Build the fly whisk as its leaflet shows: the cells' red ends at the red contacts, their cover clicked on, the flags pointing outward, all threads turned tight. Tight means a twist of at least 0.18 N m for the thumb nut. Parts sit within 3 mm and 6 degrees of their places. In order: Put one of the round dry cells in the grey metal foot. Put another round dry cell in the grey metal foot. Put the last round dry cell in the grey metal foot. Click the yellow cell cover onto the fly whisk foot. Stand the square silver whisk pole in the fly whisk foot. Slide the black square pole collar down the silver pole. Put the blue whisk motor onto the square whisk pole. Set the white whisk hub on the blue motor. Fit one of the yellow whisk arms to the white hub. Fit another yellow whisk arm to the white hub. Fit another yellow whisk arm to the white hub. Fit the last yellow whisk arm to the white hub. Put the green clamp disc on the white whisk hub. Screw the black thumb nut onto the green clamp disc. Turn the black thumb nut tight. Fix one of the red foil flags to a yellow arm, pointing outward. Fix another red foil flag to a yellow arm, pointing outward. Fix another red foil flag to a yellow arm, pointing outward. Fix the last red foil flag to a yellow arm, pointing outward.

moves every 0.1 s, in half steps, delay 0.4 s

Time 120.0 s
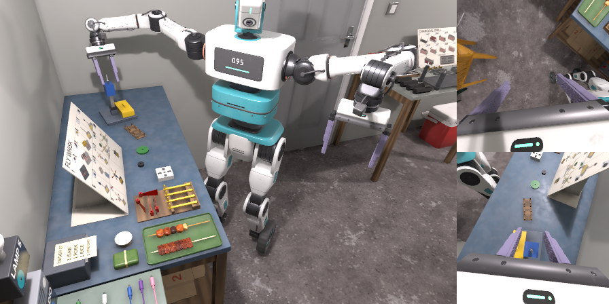C537 R367665592524590463416500445080e423598639 L596638431500600500411500545128e643581489

R559532416507504505500
R561530417507504505500
R561530417508506503500e469502477
R561530417510506504500e459510469
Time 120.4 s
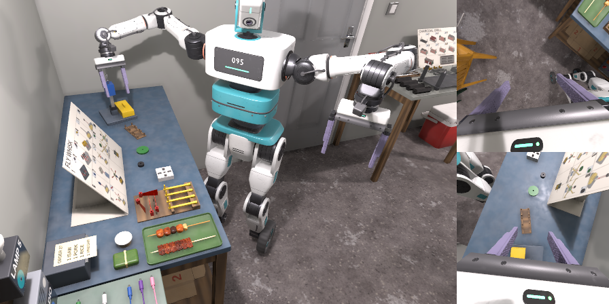C537 R379671576519593468414500449082e426596641 L596638431500600500411500545128e643581489

R561530417509504506500e450514459
R559528416507506505500e445520450
R560528419508506503500
R560530419510506504500
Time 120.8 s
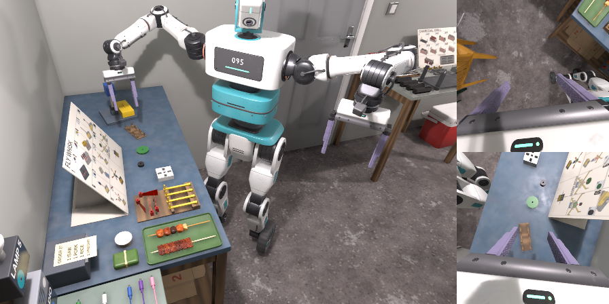C537 R394679556514596474412500452082e419596635 L596638431500600500411500545128e642581489

R560530419510506504500
R561530417510506504500
R561528417510506504500
R559528416509506506500
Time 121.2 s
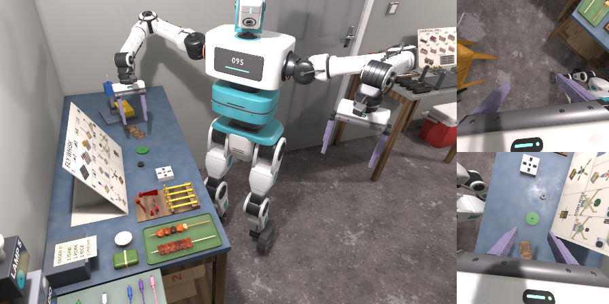C537 R408685538509598481410500455082e406602620 L596638431500600500411500545128e642581489

R560530419509504506500e477554370
R560530419510504504500
R558528418508506503500
R557530424508504503500
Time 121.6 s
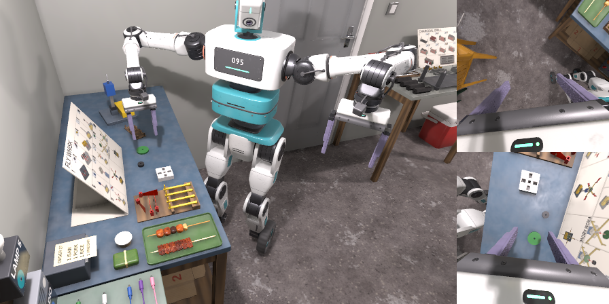C537 R420691522506599488409500459082e397612602 L596638431500600500411500545128e642581489

R552534434508504503500
R542538444506504503500
R526542466
R513542484500500500500
